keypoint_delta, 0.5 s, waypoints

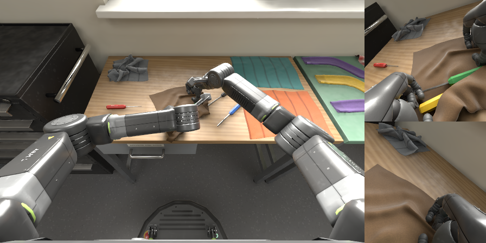R 40 562 515, -19 98 -9, -42 0 91, 13, tips 17 27 106, 17 66 108, 6 44 74, -10 40 66, -21 39 59. L -25 554 366, 12 99 12, 69 0 -72, 16, tips 17 -25 107, 17 -69 108, 6 -43 74, -10 -40 66, -21 -40 59. Base. Head 0 52. Camera 1338, 0 83 56, 100 0 0

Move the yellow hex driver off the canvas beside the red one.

R500502500503500495498500503t499500500i500500500m500500500r500500500l501500500 L509500507t500500500i500500500m500500500l500500500 B501500500 E499500
